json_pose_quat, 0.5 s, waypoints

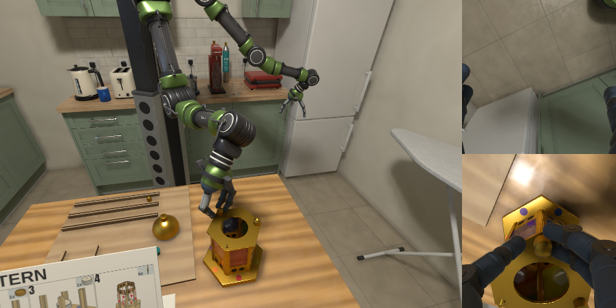R 435 -564 1020, -1 0 -100, 42 91 0, 20, tips 0 -22 146, 12 12 147, -12 19 146. L 567 400 953, 0 0 -100, -100 0 0, 126, tips 0 75 145, 12 -74 147, -12 -74 147. Base. Camera 601 -964 1484, -26 80 -54, 95 31 1
{"right": {"position": [0.435, -0.564, 1.020], "rotation": [0.003, -0.214, -0.977, -0.001], "gripper": 0.020, "thumb": [0.000, -0.022, 0.146], "index": [0.012, 0.012, 0.147], "middle": [-0.012, 0.019, 0.146]}, "left": {"position": [0.567, 0.400, 0.953], "rotation": [0.000, 0.707, -0.708, -0.001], "gripper": 0.126, "thumb": [0.000, 0.075, 0.145], "index": [0.012, -0.074, 0.147], "middle": [-0.012, -0.074, 0.147]}, "base": [0.000, 0.000, 0.000]}

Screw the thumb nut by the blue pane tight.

{"right": {"position": [0.439, -0.566, 1.021], "rotation": [-0.002, -0.212, -0.977, 0.001], "gripper": 0.000, "thumb": [0.000, 0.009, 0.130], "index": [0.012, -0.008, 0.136], "middle": [-0.012, -0.006, 0.136]}, "left": {"position": [0.568, 0.399, 0.953]}}
